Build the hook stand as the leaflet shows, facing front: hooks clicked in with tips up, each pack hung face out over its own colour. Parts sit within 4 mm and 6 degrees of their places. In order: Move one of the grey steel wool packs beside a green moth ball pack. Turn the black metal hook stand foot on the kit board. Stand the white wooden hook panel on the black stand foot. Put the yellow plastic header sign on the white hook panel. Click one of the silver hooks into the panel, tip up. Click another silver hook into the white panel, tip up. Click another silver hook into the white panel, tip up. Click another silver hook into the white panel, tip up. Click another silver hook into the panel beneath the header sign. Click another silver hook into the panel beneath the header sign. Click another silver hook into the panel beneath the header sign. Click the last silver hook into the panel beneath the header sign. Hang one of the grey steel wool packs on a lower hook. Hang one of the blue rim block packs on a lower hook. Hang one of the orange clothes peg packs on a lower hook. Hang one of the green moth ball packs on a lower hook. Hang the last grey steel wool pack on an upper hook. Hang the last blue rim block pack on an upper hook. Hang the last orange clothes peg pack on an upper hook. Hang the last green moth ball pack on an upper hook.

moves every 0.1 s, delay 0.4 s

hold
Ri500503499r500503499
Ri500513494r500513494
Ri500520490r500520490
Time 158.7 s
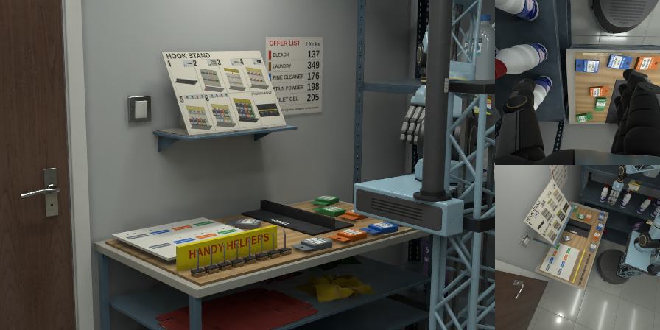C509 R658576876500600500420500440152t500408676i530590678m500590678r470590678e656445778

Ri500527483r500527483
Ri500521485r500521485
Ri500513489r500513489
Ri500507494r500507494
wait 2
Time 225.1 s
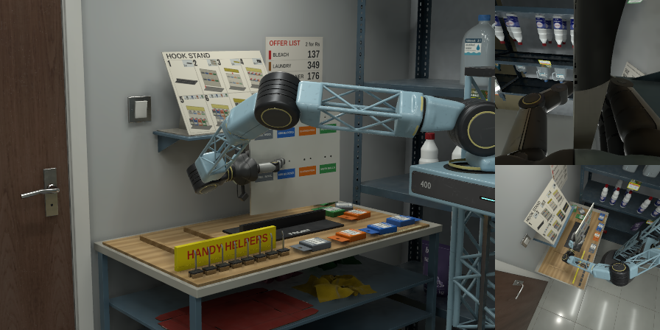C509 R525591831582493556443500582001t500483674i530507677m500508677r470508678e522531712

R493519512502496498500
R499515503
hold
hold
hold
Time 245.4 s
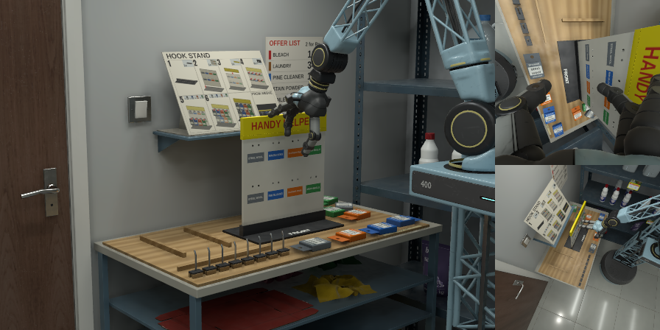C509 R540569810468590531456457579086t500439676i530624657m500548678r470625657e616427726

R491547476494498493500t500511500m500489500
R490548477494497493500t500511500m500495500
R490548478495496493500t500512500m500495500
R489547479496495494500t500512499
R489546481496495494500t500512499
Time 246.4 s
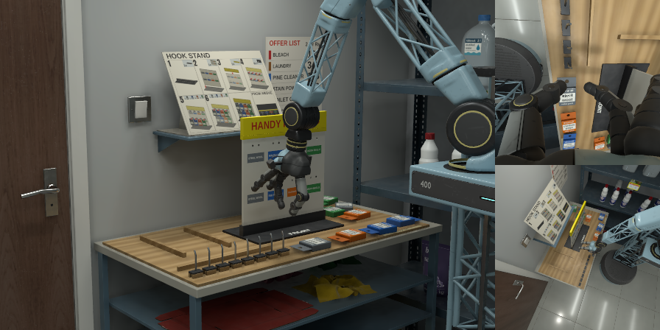C509 R531618784488599511441484579029t500469676i530624657m500522678r470625657e581446739

Rt500504500
Rt500503499i500498502m500494498r500498502
Rt500508497i500494505m500485495r500493506
R500505500t500501500i500501500m500502500r500501500
R500514500m500507502r500502498
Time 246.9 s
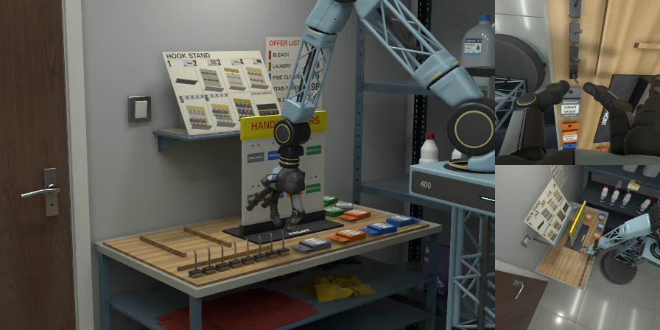C509 R529628780492599509438488577024t500474676i530625656m500521678r470625656e570454741

R500524500t500499502m500503503
R500530500t500503501
R500529500
R500525499t500505500m500495500
R500517500t500505500m500495500
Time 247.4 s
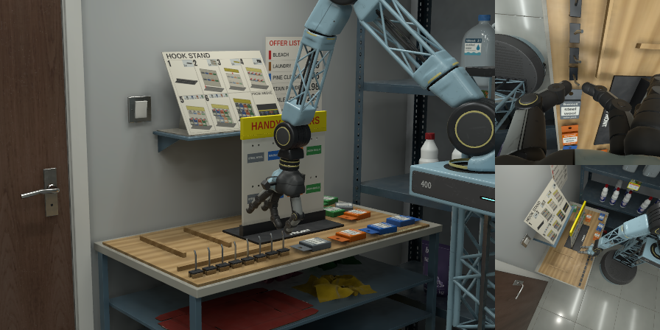C509 R529631780492599509438488577019t500477675i530625657m500519677r470624657e569456742

Rt500505500m500495500
R500501500t500505500m500495500
Rt500505500m500495500
Rt500501500m500499500
Rt500503498i500498502m500494497r500498502
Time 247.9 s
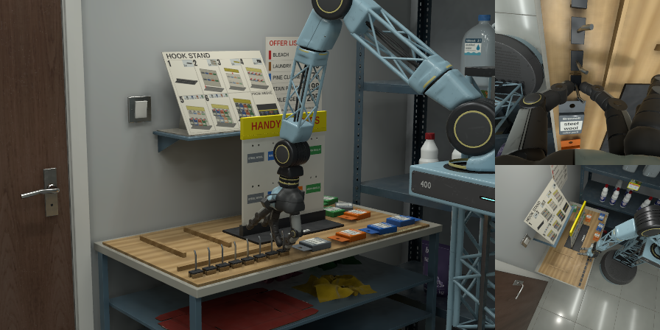C509 R529643780492599509438488577007t500482676i530625656m500513678r470625657e562465748

Rt500507496i500493506m500488494r500494505
Rt500509496i500493506m500485493r500493506
Ri500492506r500492506
Rt500509497i500492506r500492506
R500494500500500501500i500492506r500492506
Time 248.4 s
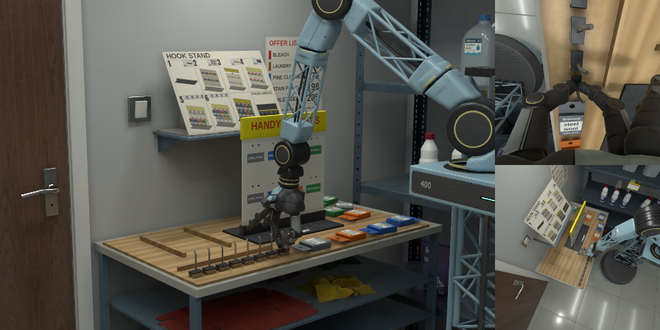C509 R529643780492599509438488577001t500485676i530624657m500510678r470624658e562465748

R500483500501500501500i500492505r500492505
R500476502505501504500i500492505r500492505
R500477504510502508500i500492505r500492505
R501481507514504512500i500492505r500492505
R501481510515505513500i500492504r500492504
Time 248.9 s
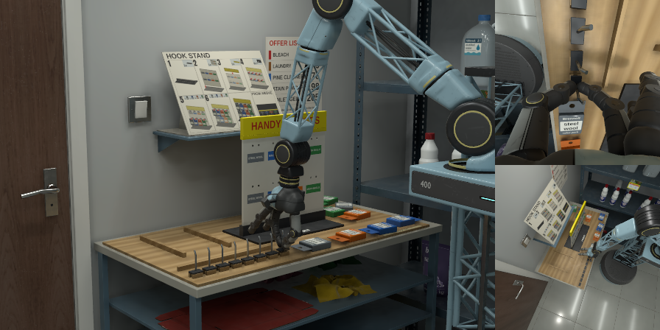C509 R529642780491599509438487577000t500486676i530612667m500509678r470612667e563465748

R500480511516505514500i500495502r500493503e501491481
R499479514517505514500i500497501r500495502e498495481
R499479516517504514500i500496501r500497502e495499485
R498480518517504513500
R498481520517504513500
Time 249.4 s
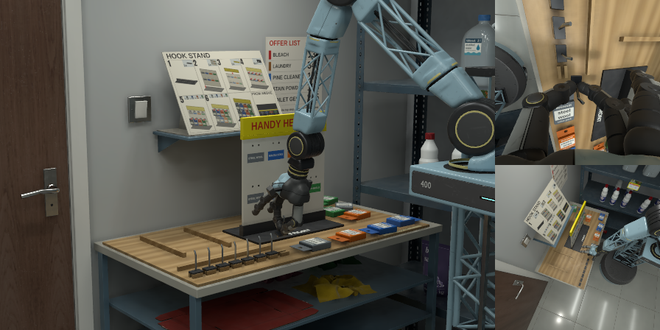C509 R529631784477593529446463576000t500486676i530599675m500509678r470599674e568456741

R497483521518504513500
R497485522518503513500
R496487523519502512500
R495489524519501512500
R494491524519501512500
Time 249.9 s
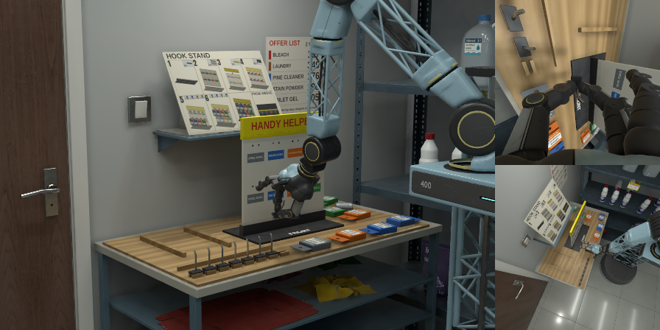C509 R527620794460573555464432564000t500486676i530594676m500509678r470595676e565455734

R494494524519500511500
R494497523520500511500
R494499523520499511500
R493501522520498511500e470557514
R493502521519497511500
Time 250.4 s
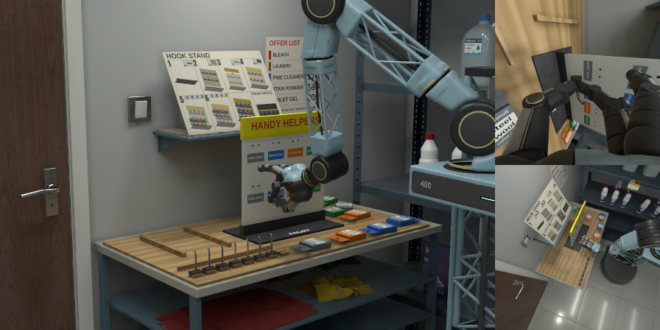C509 R525613806450543575481410540000t500486676i530594676m500509678r470595677e554467734

R493504519518497511500
R493504517516497510500
R492504516514497508500
R493503512510498505500
hold
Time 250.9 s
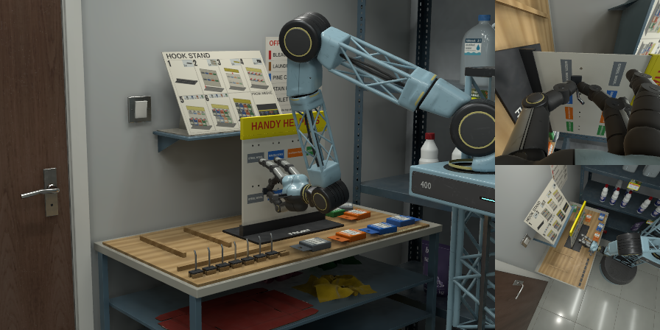C509 R521611817442508581498400508000t500486676i530594676m500509678r470595677e540491740

hold
R501500500
hold
hold
hold
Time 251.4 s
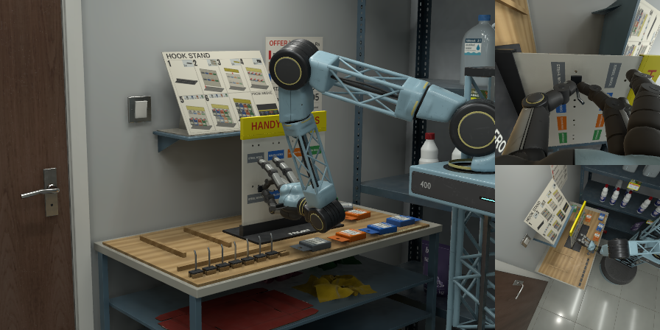C509 R518612822440489579507401492000t500486676i530594676m500509678r470595677e534509744

R494499507
R488498513500501499500
R487497514
R490498511
R489499514
R486500518
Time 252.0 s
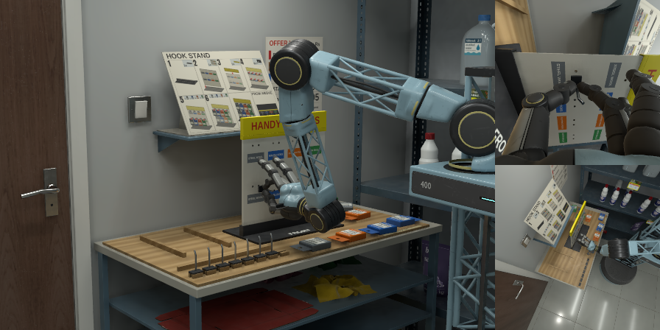C509 R518612823440489579507401492000t500486676i530594676m500509678r470595677e534509744

R489500514
hold
hold
hold
hold
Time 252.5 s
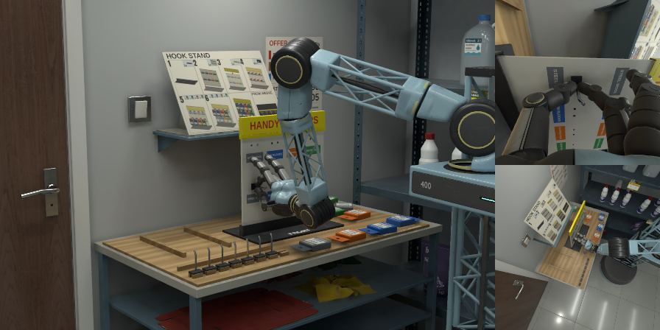C509 R512612829440490580506401492000t500487675i530594676m500510677r470595677e535508745

R503500499
R508500492
R512500486
R515500482
R514500482
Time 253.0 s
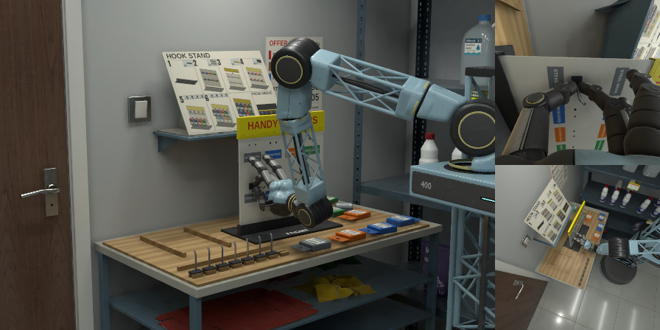C509 R511612830440490580506401492000t500487675i530594676m500510677r470595677e535508745

R512500484
R508500490
R503500495
hold
R500500500
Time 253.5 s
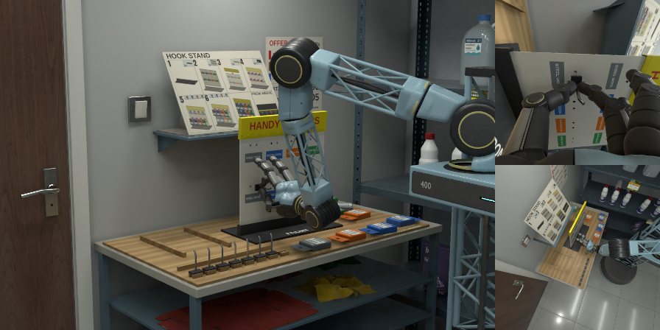C509 R516612824440490580506401492000t500487676i530594676m500509678r470595677e534508744

hold
hold
hold
hold
R493499506500501500500
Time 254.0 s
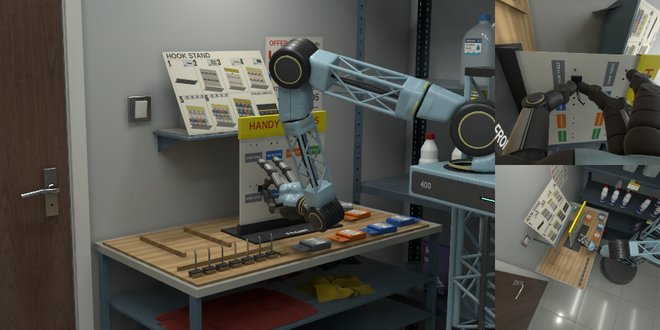C509 R518612821440490580506401492000t500487676i530594676m500509678r470595677e534508743

R487499512500502500500
R485499514500503500500
R488500512e502498504
R491499509500501500500e502499505
R493499509
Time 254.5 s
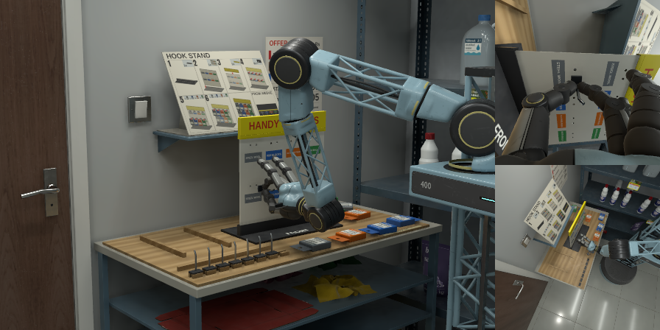C509 R518612822441490580506401492000t500487676i530594676m500509678r470595677e534508743

R490500513
R487500517
R490499514
R493499510
hold
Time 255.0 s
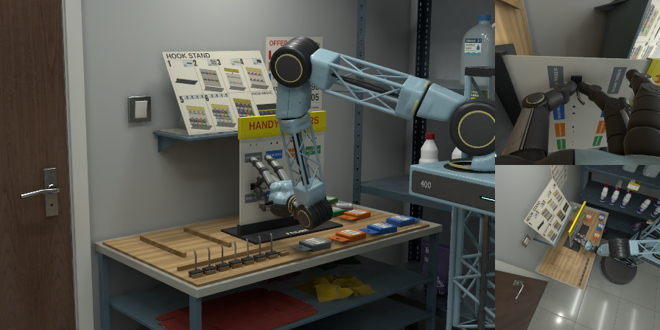C509 R512611828443489582506401491000t500487675i530594676m500509678r470595677e535507744

hold
hold
hold
hold
hold
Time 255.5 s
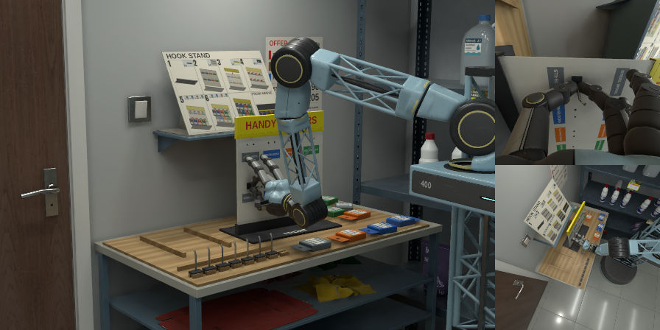C509 R509612832443490581506401492000t500487675i530594676m500510677r470595677e535508745

R501499502t500504498m500492497
R503499498t500501500m500499500
R505499495t500499500m500501500
R507499492
R510499488499500499500t500500499m500501499
R512499484497500498500t500500499
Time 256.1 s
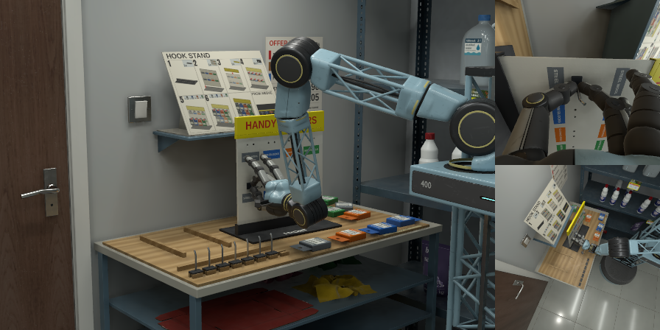C509 R509612832443490581506401492000t500487675i530594676m500510678r470595677e535508745

R517498476494500496500t500496499i500504498m500505500r500504498
R521497470492500494500t500491500i500514493m500509501r500516491
R521497468489501493500t500489500i500522487m500509501r500517490
R518498469486502492500t500494501i500520488r500516490e517455488
R513499472483503490500t500498501r500515489
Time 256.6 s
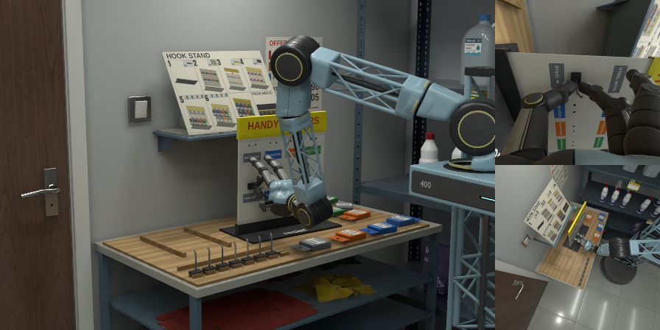C509 R513612827443492582504400493004t500484675i530594676m500512677r470595677e535506744

R509499474481502489500i500508494r500512491
R505500474480501489500t500501500i500506495r500508493
R504502473479501489500i500505496
R503504472479501489500r500501499
R502504471479500489500i500501499r500505496
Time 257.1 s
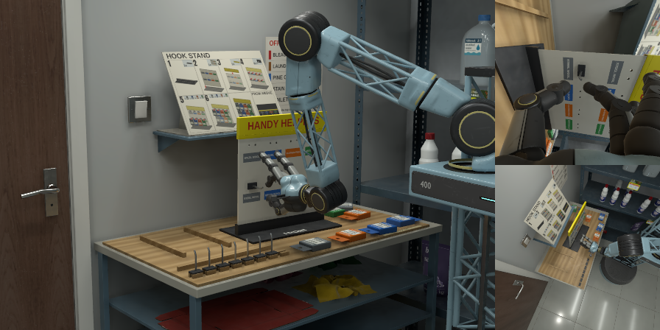C509 R522611813445516582492401514023t500475676i530618662m500521678r470616664e541488737

R500505471480498488500r500505496
R499506472480497488500r500502498
R497507472480497488500
R497508474481497487500r500501499
R496509475481497487500
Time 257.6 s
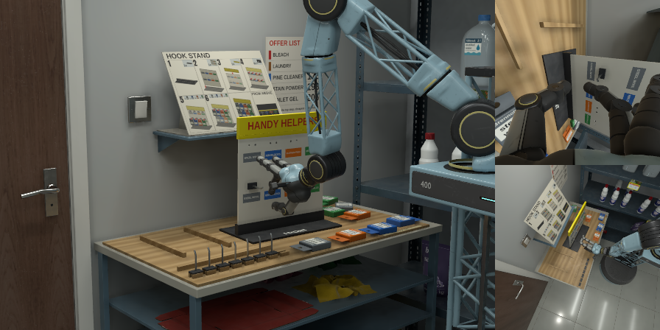C509 R524614799452552571476415546023t500476676i530624657m500521678r470622659e557463731

R495510476481496486500
R495510479482496486500
R495510482482495485500
R495511485483495485500
R495511489484495485500
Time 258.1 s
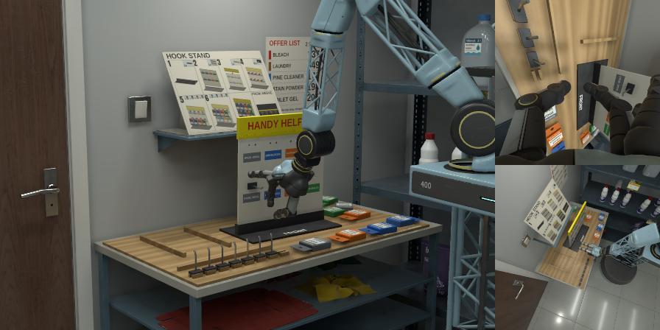C509 R523618786462578550459437566023t500476676i530624657m500521678r470623659e568451728

R496512493487496487500
R496511496490497490500
R499508498494498494500
hold
hold
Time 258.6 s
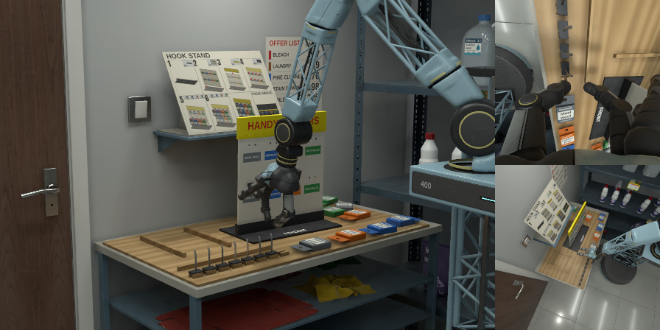C509 R521624775483597519441475577023t500476676i530624657m500521678r470623658e568452728

R500500500
hold
hold
R500510500
R500520501t500502500m500498500r500501499
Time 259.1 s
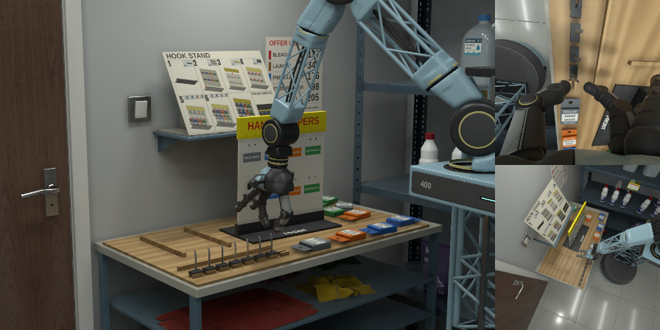C509 R520627773492599509437488577023t500476676i530624657m500522678r470623658e564455731

R500530502t500505500m500494500
R499532501t500505500
R500529500t500505500m500494500r500502498
R500523500t500505500m500494500
R501513500t500505500m500494500
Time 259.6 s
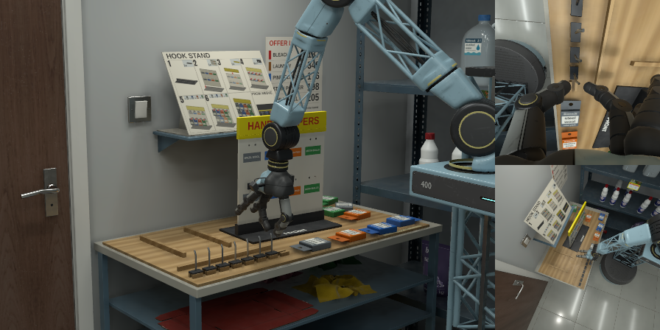C509 R520630773492599509437488577023t500476676i530625657m500521678r470623658e562458732

Rt500505500m500494500
Rt500505500m500494500
Rt500502499m500496498
Rt500505497i500495504m500491495r500499500
Rt500508496i500493506m500486493r500495504
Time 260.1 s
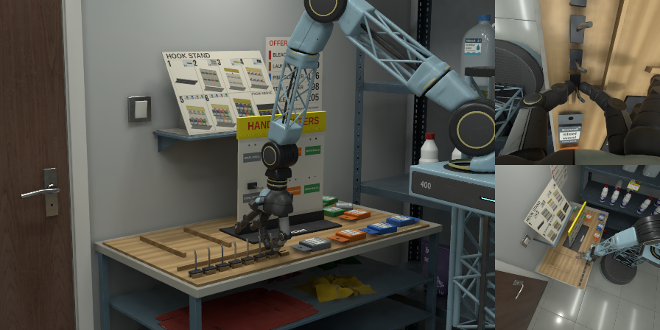C509 R520644774492599509437488577006t500483676i530625657m500512678r470622659e556467739

Rt500509496i500492506r500493506
R500498500501501500500i500492506m500486494r500494505
R500488501501501501500i500492506r500495503
R500479501503501502500i500492505r500496503
R500476504507501506500i500492505r500498501
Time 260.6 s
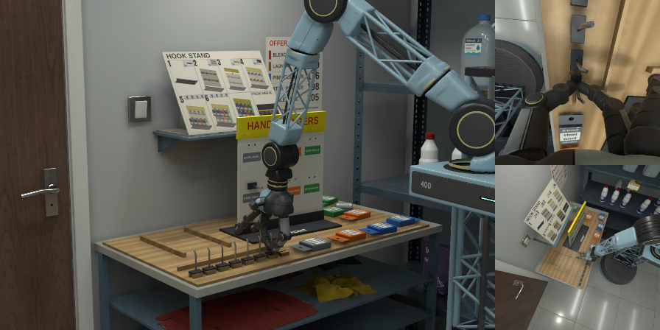C509 R520644774492599509437488577000t500485675i530621660m500509678r470617663e556467739

R500481505512502510500i500492505
R501484510515504512500i500492505
R502485513517504513500i500492505r500497502
R502484517517504514500i500492504r500495503
R503484520517504514500
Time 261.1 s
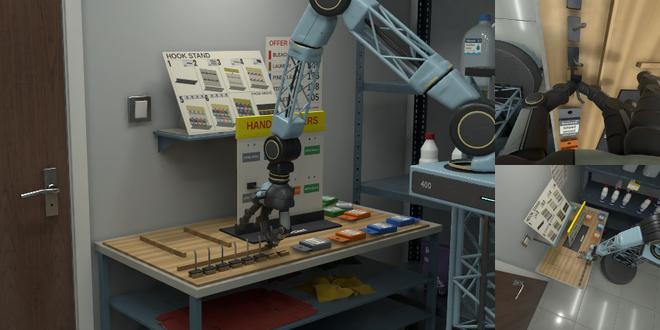C509 R520637774489598514439482577000t500486675i530608669m500508678r470608671e559462735

R505483524517504514500e499502503
R506483526518504513500i500498501r500498501e494506504
R507484529518504513500e490511506
R508485532518504513500r500498501e486517506
R509487534518504513500e483523509
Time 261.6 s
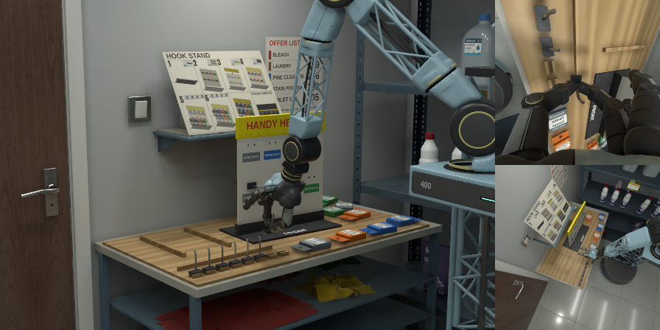C509 R521629782469586541452449571000t500486675i530597675m500508678r470604673e562458731

R510488535519503512500e479528511
R511488537520502512500m500487494r500498501e476533514
R511490538520502511500e475538517
R512492538520501511500
R513493538520500511500
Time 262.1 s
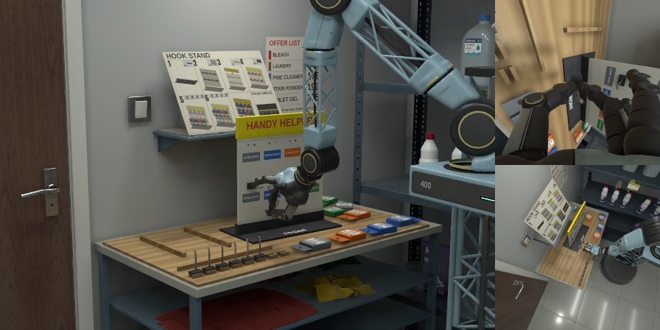C509 R523621796457564563468424556000t500486675i530595676m500508678r470602674e558463734

R513495536520499511500
R511496534519498511500
R509498531519497511500
R509500529518496511500
R507501526515496509500
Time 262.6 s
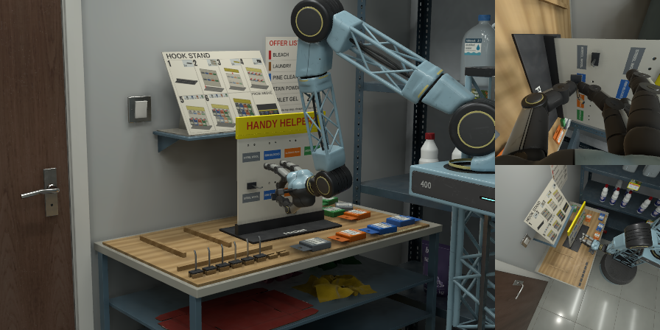C509 R529614816449528581488404526000t500486675i530595676m500508678r470600674e547481743

R504500525512496506500
R501500516
R501501507503499501500
hold
hold
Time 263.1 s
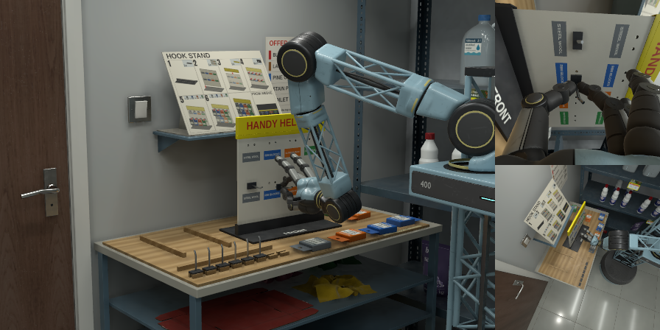C509 R534611831443495582504400496000t500486675i530595676m500508678r470600675e540506755

hold
hold
R494499506500502500500
R488499513500503500500
R486499515500503499500
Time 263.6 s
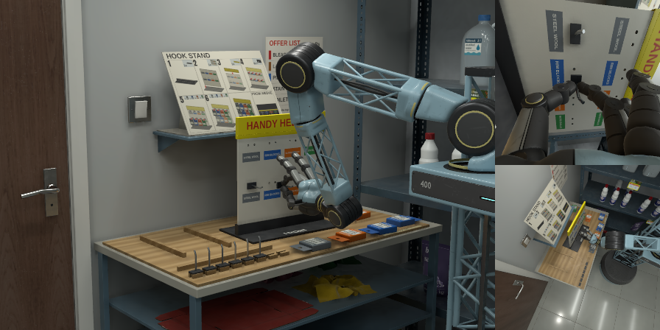C509 R534611835441488580507401490000t500486675i530595676m500508678r470600675e539512758

R489500512499502499500
R492499509
R493499509
R490500514
R488500518
R490499514
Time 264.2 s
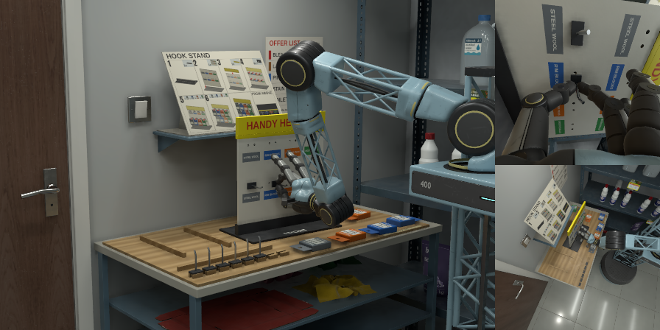C509 R530611841444488582506401490000t500486675i530595676m500508678r470600675e540510757

hold
hold
hold
hold
hold
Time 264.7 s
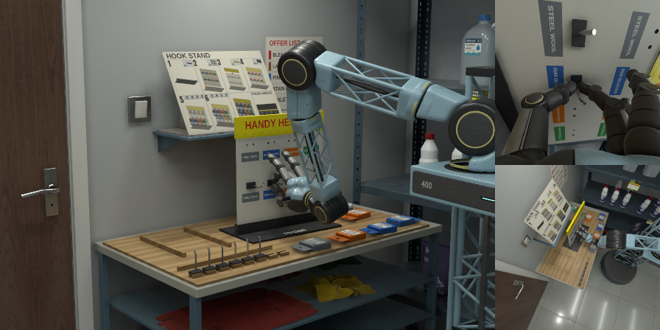C509 R526612845444489582506401491000t500487674i530595676m500510677r470600675e540510758

hold
hold
hold
hold
R499499505t500504499m500492498r500499500
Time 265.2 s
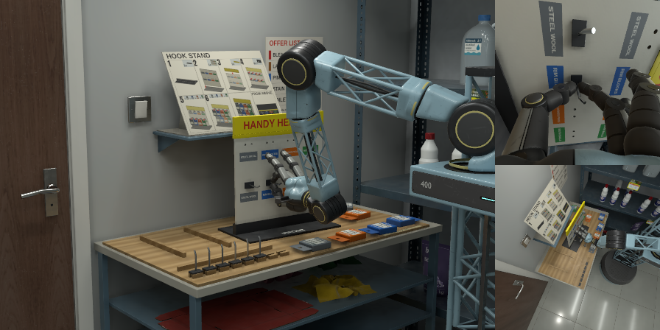C509 R525611845444489582506401491000t500487674i530595676m500509677r470600675e540510758

R502499501t500501500m500499500r500501500
R504499498t500499500m500501500r500501500
R506499494
R509499488499500499500t500499499m500501499r500499500
R512499482497500498500t500499500m500502500
R516497475494500496500t500495500i500502499m500506500r500501499e504480493
R520497469491501494500t500490501i500516492m500509501r500513492
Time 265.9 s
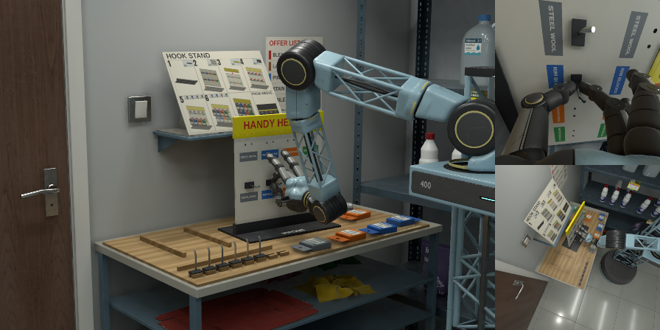C509 R526611845444489582506401491001t500486675i530595676m500510678r470601674e540510758

R519497468488502493500t500490501i500519489m500508501r500516490
R514499470485503492500t500495501i500516490m500506501r500516489
R507499472482504492500t500499500i500511492m500503500r500513490
R503500472480504491500t500501500i500511491r500509492
R498501470479503491500i500509493r500506495
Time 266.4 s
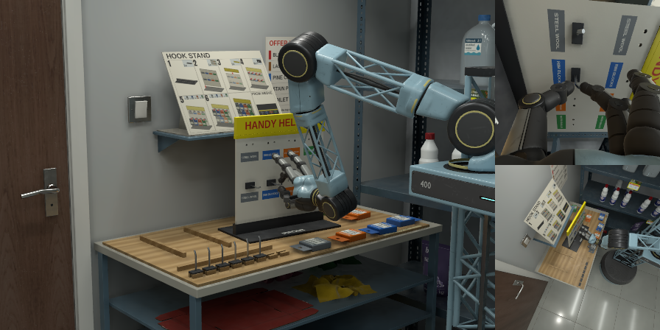C509 R532611837444496583502400496009t500482675i530596676m500514677r470601674e541502755

R495503468478502490500i500506495
R491504465478501490500
R490505462478500490500i500501499
R487506461479498490500
R484507460479497490500r500500499
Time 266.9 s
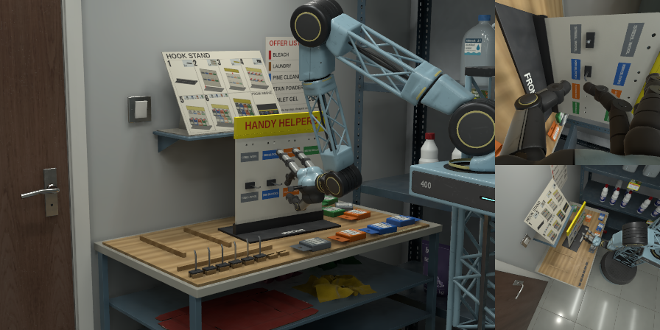C509 R536612821451530582488405528022t500476676i530621660m500521678r470623658e550478745

R482507459479496489500i500502498
R481508459480496488500r500501499
R479509460480495487500
R478510461481494487500
R478510463482493486500
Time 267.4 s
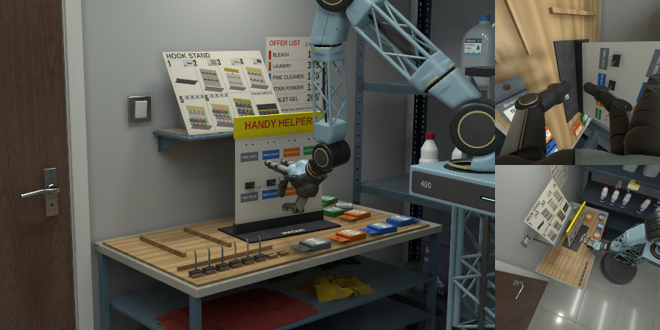C509 R531616801458564564473424559022t500476676i530623659m500521678r470624658e563458734

R478510465482493485500
R478509469483494484500
R480509474485494485500
R483511478488494487500
R486512482491495490500
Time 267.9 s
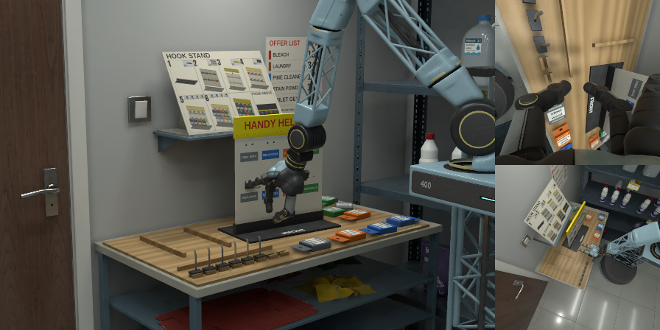C509 R521621781470589536454454576022t500476676i530623659m500521678r470625657e568451727

R491508489494497494500
hold
hold
hold
R500501500
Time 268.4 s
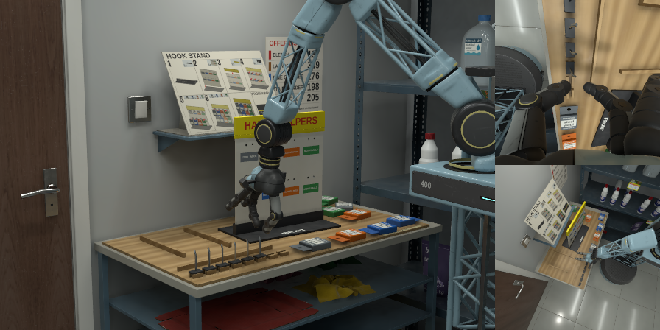C509 R512626767490599512439485578022t500476676i530623659m500521678r470625657e561456724

hold
hold
R500501501
hold
hold
